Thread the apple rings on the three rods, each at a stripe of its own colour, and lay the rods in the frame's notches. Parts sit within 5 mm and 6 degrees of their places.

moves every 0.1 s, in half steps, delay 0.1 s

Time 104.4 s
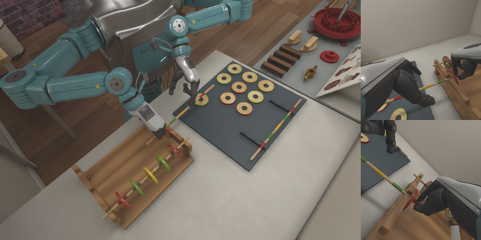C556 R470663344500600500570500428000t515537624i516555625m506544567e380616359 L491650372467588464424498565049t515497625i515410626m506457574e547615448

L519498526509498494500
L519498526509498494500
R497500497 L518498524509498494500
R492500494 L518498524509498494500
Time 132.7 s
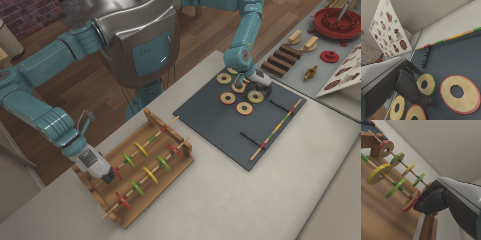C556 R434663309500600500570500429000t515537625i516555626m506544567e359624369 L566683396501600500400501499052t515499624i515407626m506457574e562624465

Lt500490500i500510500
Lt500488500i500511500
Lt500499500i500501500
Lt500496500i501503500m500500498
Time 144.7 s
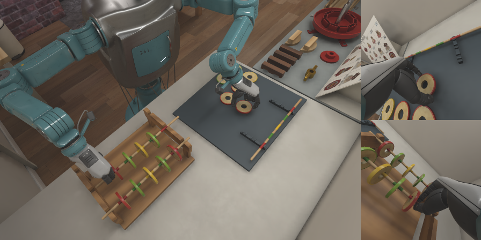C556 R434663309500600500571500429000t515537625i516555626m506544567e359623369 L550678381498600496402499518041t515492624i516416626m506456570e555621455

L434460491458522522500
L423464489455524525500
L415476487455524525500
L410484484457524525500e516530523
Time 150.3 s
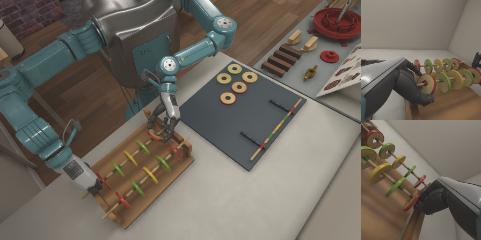C556 R426663301500600500570500429000t515539624i516554626m506544567e359624369 L470662344446564446430500571043t515493624i515415626m506455566e532636437

Lt500502500i500498500
Lt500503500i500497500
hold
hold
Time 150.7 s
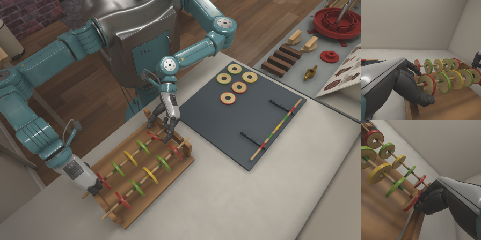C556 R426663301500600500570500429000t515539624i516554626m506544567e359624369 L470662344446564446430500571046t515495624i515412626m506455566e532636437

Li500499500
hold
L503492503502500500500
L511474510504500499500e511474504
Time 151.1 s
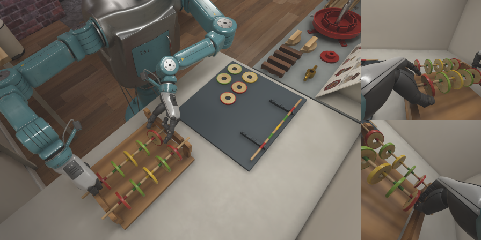C556 R426663301500600500570500429000t515539624i516554626m506544567e359624369 L470662345446564446430500571048t515496624i515411626m506455566e532636437

L529454518505500495500i500499500e525458510
L549444525508500492500m500501504e538450520
L570452529512500489500i500499500m500501505e546452528
L590468526513498487500i500499500m500500506e552460537
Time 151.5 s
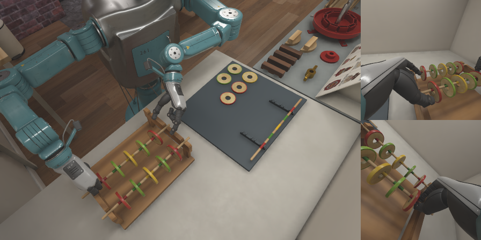C556 R426663301500600500570500429000t515539624i517553626m506544567e359624369 L478653349449569449430500571048t515496624i515411626m506456568e537629439

L601482526515500486500m500500504e553470541
L603490525515500486500m500500503e549476542
L602498523515500486500e545482543
L602506523515500484500e541486542
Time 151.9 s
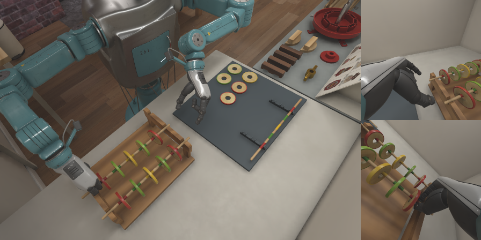C556 R426663301500600500570500429000t515539624i517553626m506544567e359624369 L499650355457579457429500571048t515496624i515410626m506456574e548622448

L602514523515500484500e536492541
L602516523515500486500e534494541
L601516526515500486500e529494536
L600516524515498484500e527498537
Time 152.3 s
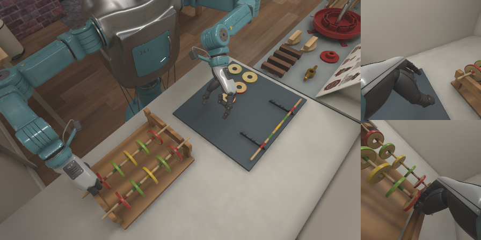C556 R426663301500600500570500429000t515539624i517553626m506544567e359624369 L521653360465588466429499571048t515496624i515410626m506456574e556620457

L602516523515498484500e522496532
L602516523515500486500e520496530
L600516524515500486500e517498527
L600518524513500485500e514498523
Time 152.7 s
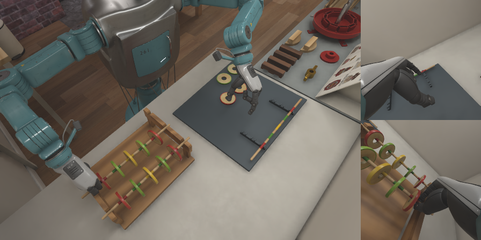C556 R426663301500600500570500429000t515539624i517553626m506544567e359624369 L543656366475594476429499571048t515496624i515410626m506456574e561619464

L600518524513500485500
L600516524515498486500
L603518525515498486500
L600518524515500484500
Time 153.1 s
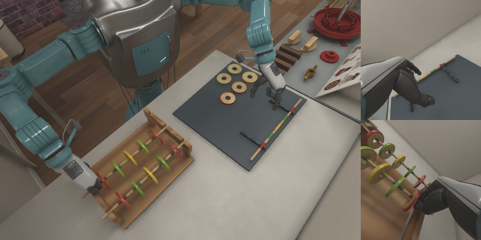C556 R426663301500600500570500429000t515539624i517553626m506544567e359623369 L565660371485598486429499570048t515496624i515410626m506456574e564619468

L600518524515500484500
L600520524513500485500
L595526521511500487500e500506498
L587532520508498492500e500510498
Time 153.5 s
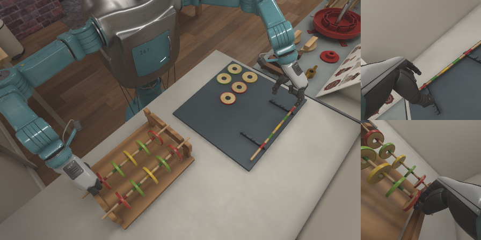C556 R426663301500600500570500429000t515539624i517553626m506544567e359623369 L587664377496600496429500570048t515496624i515410626m506456574e564621469

L570532516505498495500e500514498
L553528514503500495500
L533518509
hold
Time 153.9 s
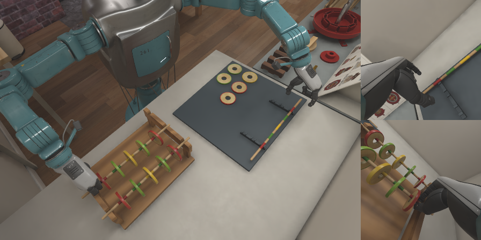C556 R426663301500600500570500429000t515539624i517553626m506544567e359624369 L601671381499600500429500570048t515496624i515410626m506456574e564623468

hold
hold
L500500500
hold
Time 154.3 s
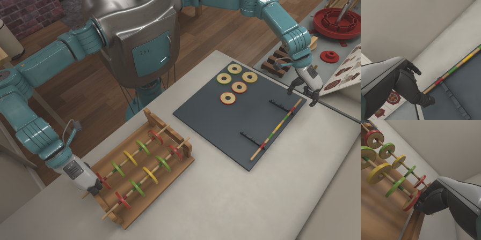C556 R426663301500600500570500429000t515539624i517553626m506544567e359624369 L602671381500600500429500570048t515496624i515410626m506456574e564624468

hold
hold
hold
hold
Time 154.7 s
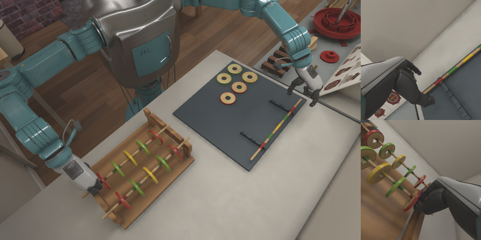C556 R426663301500600500570500429000t515539624i517553626m506544567e359624369 L602671381500600500429500570048t515496624i515410626m506456574e564624468

hold
hold
hold
hold
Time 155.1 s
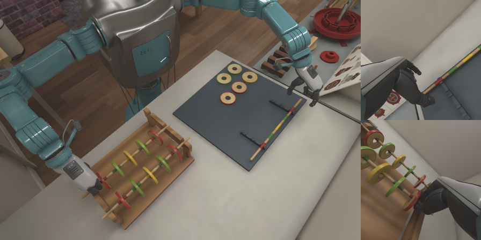C556 R426663301500600500570500429000t515539624i517553626m506544567e359624369 L602671381500600500429500570048t515496624i515410626m506456574e564624468

hold
hold
hold
hold
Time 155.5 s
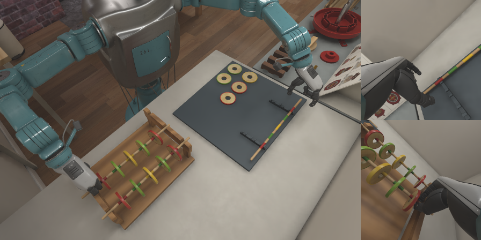C556 R426663301500600500570500429000t515539624i517553626m506544567e359624369 L602671381500600500429500570048t515496624i515410626m506456574e564624468

R500502500
R500506500500498500500
hold
Rt501504499i501494498
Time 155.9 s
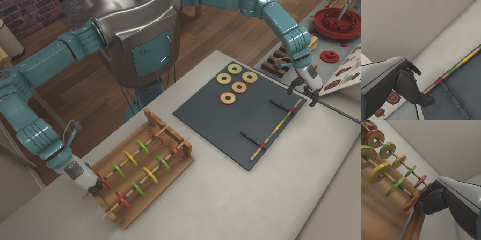C556 R426664301500600500571500429000t515539624i517553625m506544567e359624369 L602671381500600500429500570048t515496624i515410626m506456574e564624468

hold
hold
hold
R500500500t500502499i500497499
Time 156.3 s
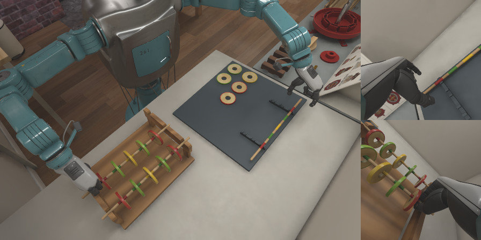C556 R426664301500600500571500429000t516539624i517552625m506544567e359624369 L602671381500600500429500570048t515496624i515410626m506456574e564624468

Rt499500500i500501500
Rt500499500
Rt500498500i500502500
Rt500497500i500502500
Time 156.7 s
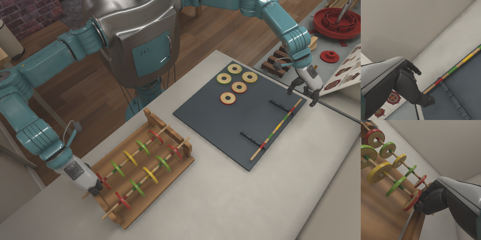C556 R426664301500600500571500429000t515539624i517553625m506544567e359624369 L602671381500600500429500570048t515496624i515410626m506456574e564624468

Rt500497500i499503500
Rt500493500i499509500m500500502
Ri499510499m500499504
hold
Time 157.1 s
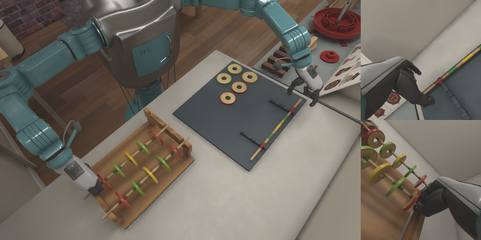C556 R426664301500600500571500429003t515533624i516559625m506544568e359624369 L602671381500600500429500570048t515496624i515410626m506456574e564624468

Ri499503500m500499503
Ri500500501m500500502
Rm500500502
Ri500498500
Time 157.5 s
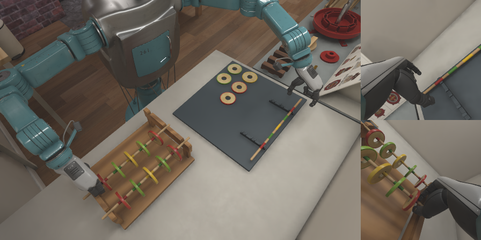C556 R426664301500600500571500429008t515531624i515565625m506542572e359624369 L602671381500600500429500570048t515496624i515410626m506456574e564624468

Rm500501502
hold
hold
hold
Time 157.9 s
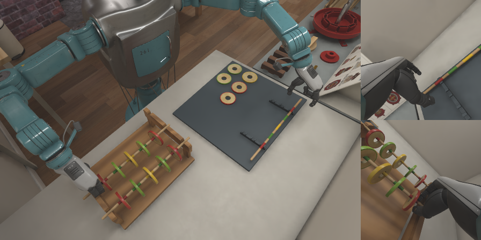C556 R426664301500600500571500429008t515530624i515563625m506543574e359624369 L602671381500600500429500570048t515496624i515410626m506456574e564624468

hold
hold
hold
R502496500
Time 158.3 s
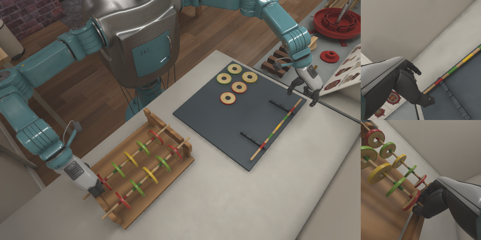C556 R426664301500600500571500429008t515530624i515563625m506543574e359624369 L602671381500600500429500570048t515496624i515410626m506456574e564624468

R503494497
R503494497
hold
hold
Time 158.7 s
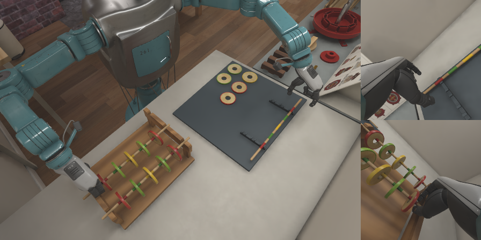C556 R427663301500600500571500429008t515530624i515563625m506543574e359624368 L602671381500600500429500570048t515496624i515410626m506456574e564624468

hold
Rt500504500i500495500
hold
Rt500504500i501495500
Rt500504500i501495500
Rt500504500i501495500
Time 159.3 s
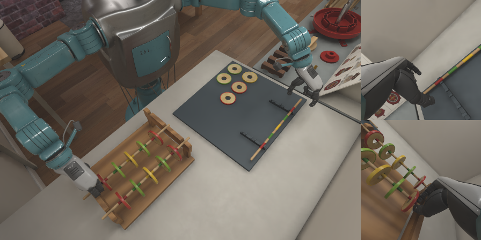C556 R427663301500600500571500429002t515534624i516559625m506543574e359624368 L602671381500600500429500570048t515496624i515410626m506456574e564624468

Rt500504500i501495500
Rt500501499i500498499
Rt500505498i500495498m500500498
Rm500500497
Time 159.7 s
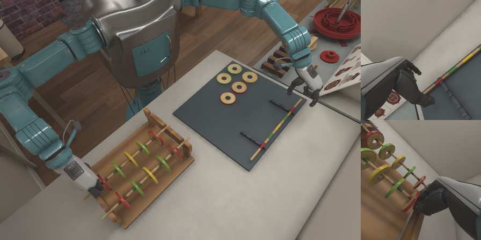C556 R427663301500600500571500429000t515536625i516556626m506543574e359624368 L602671381500600500429500570048t515496624i515410626m506456574e564624468

Ri501494498m500500497
Rt500505499m500500497
Rm500500497
Rm500500497
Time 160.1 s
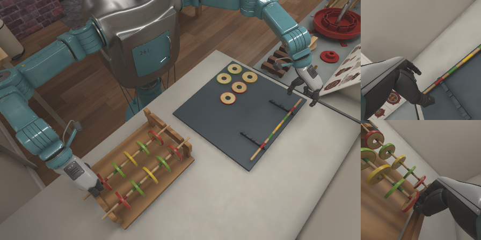C556 R427663301500600500571500429000t515536624i516555625m507544571e359624368 L602671381500600500429500570048t515496624i515410626m506456574e564624468

hold
Rm500500498
hold
hold
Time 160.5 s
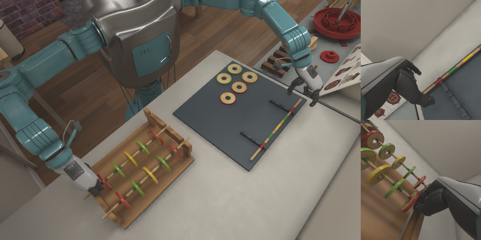C556 R427663301500600500571500429000t515536624i516555625m507544568e359624368 L602671381500600500429500570048t515496624i515410626m506456574e564624468

hold
R504498507
R509498512
hold
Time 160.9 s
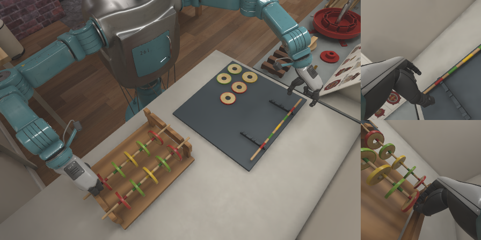C556 R427663301500600500571500429000t515536624i516555625m507544567e359624368 L602671381500600500429500570048t515496624i515410626m506456574e564624468

R503498503
hold
hold
hold
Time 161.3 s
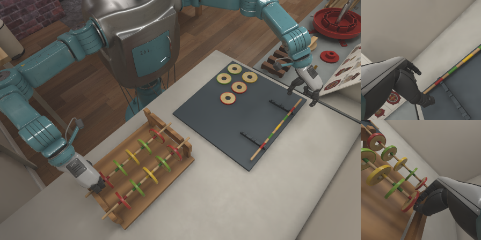C556 R428662303500600500571500429000t515536624i516555625m507544567e359624368 L602671381500600500429500570048t515496624i515410626m506456574e564624468

hold
hold
hold
R514500515500502500500
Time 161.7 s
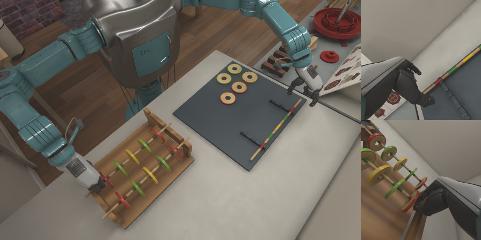C556 R428662303500600500571500429000t515536624i516555625m507544567e359624368 L602671381500600500429500570048t515496624i515410626m506456574e564624468

R529500528
R532500529
R524500523
R514500515
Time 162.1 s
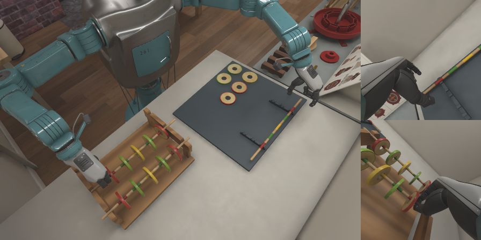C556 R432662307500600500570500429000t515536624i516555625m507544567e359624368 L602671381500600500429500570048t515496624i515410626m506456574e564624468

R508500508
hold
hold
R497500497
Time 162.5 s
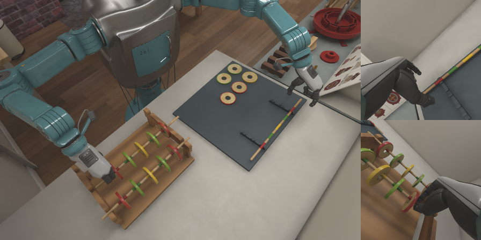C556 R434662309500600500570500428000t515536624i516555625m507544567e359624368 L602671381500600500429500570048t515496624i515410626m506456574e564624468

R492500492
R484500485
R478500478
R474500475
